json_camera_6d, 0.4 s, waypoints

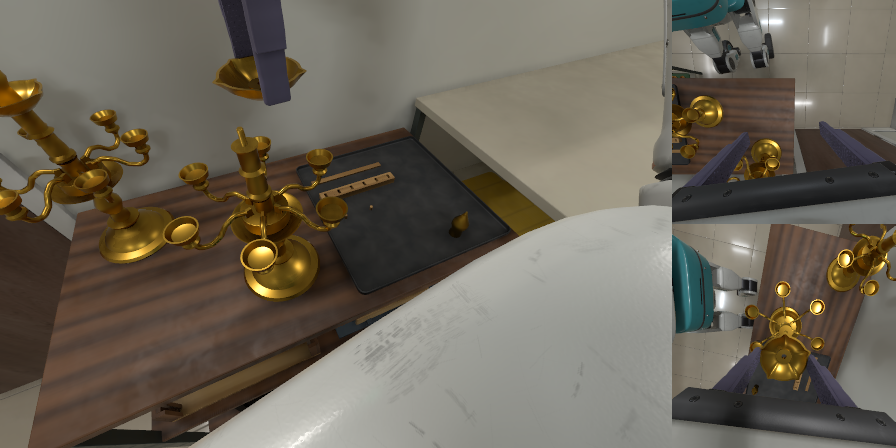R -77 -154 267, 1 62 78, -47 -69 55, 82. L -422 10 187, 0 62 78, -85 42 -33, 128. Base. Head -32 52. Camera 476, 0 -62 -78
{"right": {"position": [-0.077, -0.154, 0.267], "rotation": [-0.883, 0.371, -0.289, -0.470, -0.690, 0.551], "gripper": 0.082}, "left": {"position": [-0.422, 0.010, 0.187], "rotation": [0.531, 0.664, -0.526, -0.847, 0.416, -0.331], "gripper": 0.128}, "base": [0.000, 0.000, 0.000], "head": [-0.558, 0.900]}

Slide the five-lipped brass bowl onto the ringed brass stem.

{"right": {"position": [-0.106, -0.132, 0.268], "rotation": [-0.865, 0.395, -0.309, -0.502, -0.677, 0.539], "gripper": 0.073}, "left": {"position": [-0.421, 0.009, 0.188], "rotation": [0.532, 0.664, -0.526, -0.847, 0.417, -0.330], "gripper": 0.128}, "base": [0.000, 0.000, 0.001], "head": [-0.557, 0.900]}
